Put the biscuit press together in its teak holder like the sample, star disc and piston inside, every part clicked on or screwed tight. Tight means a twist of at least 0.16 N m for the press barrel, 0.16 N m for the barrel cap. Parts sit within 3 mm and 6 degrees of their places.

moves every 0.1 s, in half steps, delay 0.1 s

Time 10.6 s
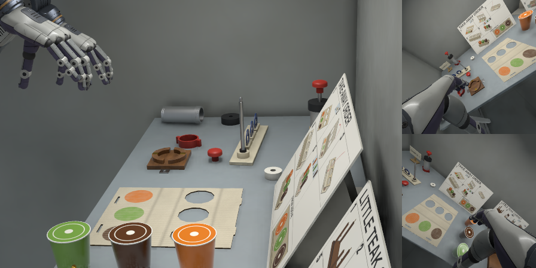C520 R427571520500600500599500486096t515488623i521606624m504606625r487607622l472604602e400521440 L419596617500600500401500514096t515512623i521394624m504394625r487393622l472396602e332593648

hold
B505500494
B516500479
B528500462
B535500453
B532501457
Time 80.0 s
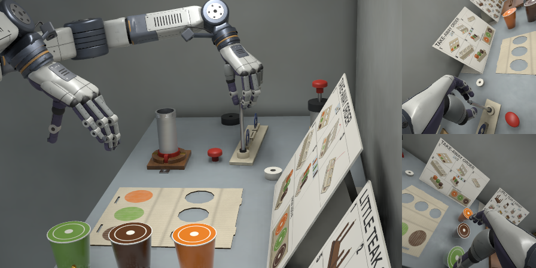C520 R440592502500600500596500472096t515488623i521606624m504606625r487607622l472604602e403543426 L514618615500600500440500580023t515472625i524434625m506434625r490460566l479461560e422575628

L500550500
L501538498t500494500i500505500m500505500
L500528500
L500524500t500494500i500505500m500505500
L500514500t500494500i500505500m500505500
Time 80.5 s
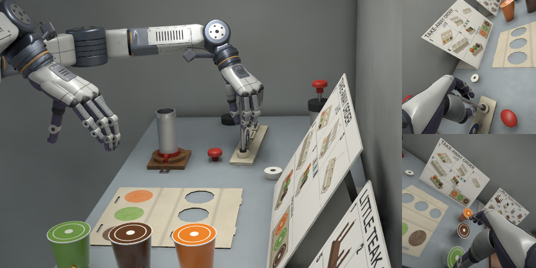C520 R440592502500600500596500472096t515488623i521606624m504606625r487607622l472604602e403543426 L514629615500600501440499580014t515467625i524438625m506438625r490460566l479461560e422579627

Lt500495500i500505500m500505500
L500500500t500494500i500505500m500505500
Lt500494500i500506500m500505500
Lt500499500m500506500
Lt500495498i499502499m500502499l500500499
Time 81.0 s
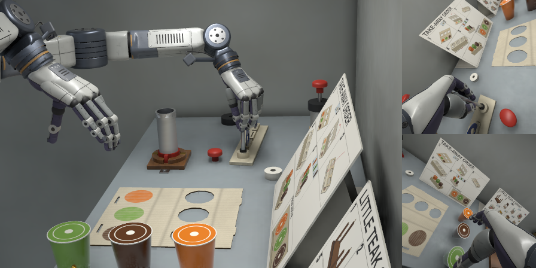C520 R440592502500600500596500472096t515488623i521606624m504606625r487607622l472604602e403543426 L514630615500600500440500580002t515462626i524445626m506445626r490460566l479461560e422579627

Lt501489496i499502498m500502497r500500498l500500498
Lt501490497i499501499m500501498r500500497l501500497
Li499503499r500500497
Lt500494498m499504499r500500497l501500497
Lr500500497
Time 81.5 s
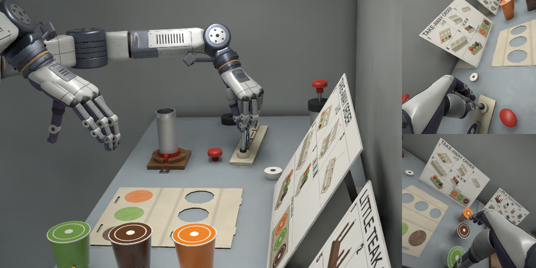C520 R440592502500600500596500472096t515488623i521606624m504606625r487607622l472604602e403543426 L514631615500600501440499580001t515460625i524444626m506444626r490460562l479461557e422579627

L500492500
L500476500t501493498m500503498r500499498l500499498
L506462489498496499500
L514456471498490499500t501492498
L524466445498484499500r499499499l500499499
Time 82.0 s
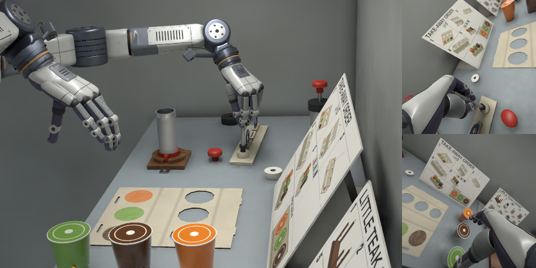C520 R440592502500600500596500472096t515488623i521606624m504606625r487607622l472604602e403543426 L515626614500600500439500579001t515460625i524444626m506445625r490459559l479460554e422577627

L536488422497478496500
L542510407497476496500
L542522407497476496500e522500476
L537524420497480496500
L527516444499486497500
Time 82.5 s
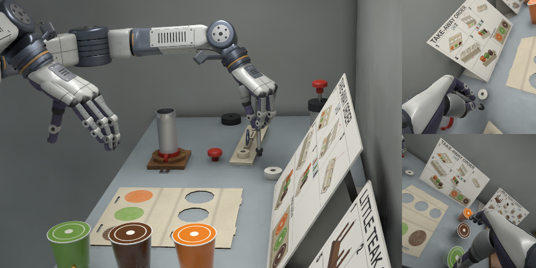C520 R440592502500600500596500472096t515488623i521606624m504606625r487607622l472604602e403543426 L524626594502600498425503566000t515460625i524444626m506445625r490459559l478459553e427577622

L516510463498492499500
L508504482498496499500
hold
hold
hold
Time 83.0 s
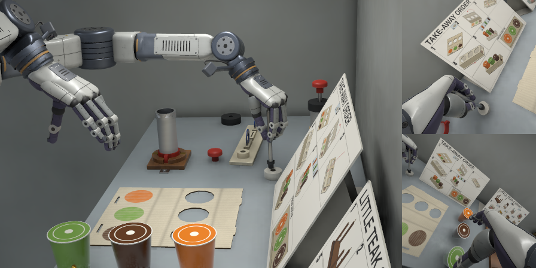C520 R440592502500600500596500472096t515488623i521606624m504606625r487607622l472604602e402543426 L528628587503600497422504562000t515460625i524444626m506445625r490459559l478459553e429578620

hold
L500500500500498500500
hold
hold
L500498500
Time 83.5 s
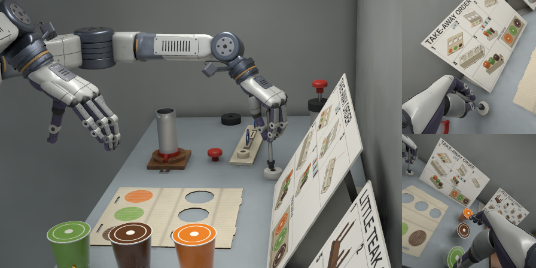C520 R440592502500600500596500472096t515488623i521606624m504606625r487607622l472604602e402543426 L528628587503600497421504561000t515460625i524444626m506445625r490459559l478459553e428578620

hold
L503500499502500501500
L510502499503502506500
L518502496507502513500
L516502495
L508504498
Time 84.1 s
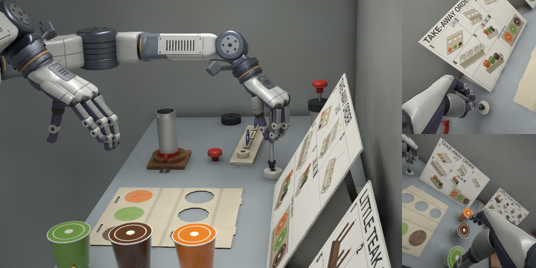C520 R440592502500600500596500472096t515488623i521606624m504606625r487607622l472604602e403543426 L530628587498600500422498562000t515460625i524444626m506445625r490459559l478459553e433577613

L499508502
L497508501500500500500
L499510502
L500510500
L501508498
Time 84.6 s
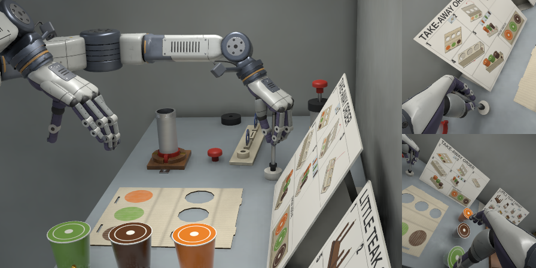C520 R440592502500600500596500472096t515488623i521606624m504606625r487607622l472604602e402543426 L530630587497600501422497562000t515460625i524444626m506445625r490459559l478459553e433578613

hold
hold
hold
L500504500
L500510500
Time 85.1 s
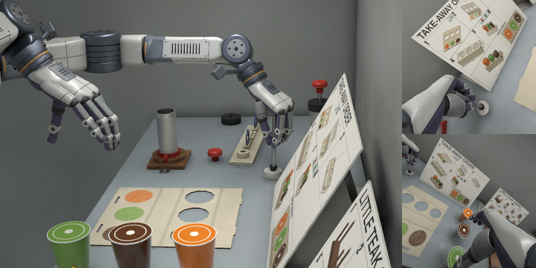C520 R440592502500600500596500472096t515488623i521606624m504606625r487607622l472604602e402543426 L530631587497600501422497562000t515460625i524444626m506445625r490459559l478459553e433578613

L500520500
L500526500
L497534501
L500540500
L502546501
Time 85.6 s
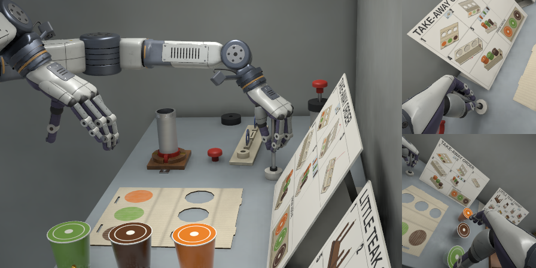C520 R440591502500600500596500472096t515488623i521606624m504606625r487607622l472604602e403543426 L530634587498600500421499562000t515460625i524445625m506447624r490459559l478459553e433580613

L501550498m500500501r500499499
L500546500m500501500
L500544500
hold
hold
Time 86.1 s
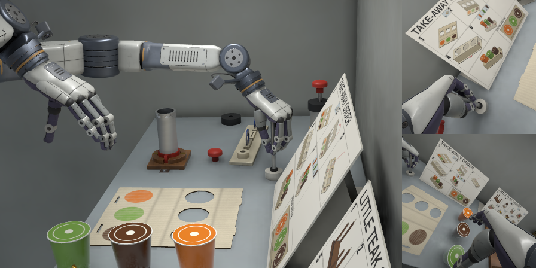C520 R439591502500600500596500472096t515488623i521606624m504606625r487607622l472604602e403543426 L530636587500600501421500562000t515462625i523446625m505448623r490458558l478459553e433582613

hold
L502532501500502504500t500495499
L500520500499502502500t500499500i500499500
L500508500t500502500i500498500m500498500
L500494500499500502500t500504499i500495500m500495500
L500472500t500511499i501489500m500487501r500500502l500500501
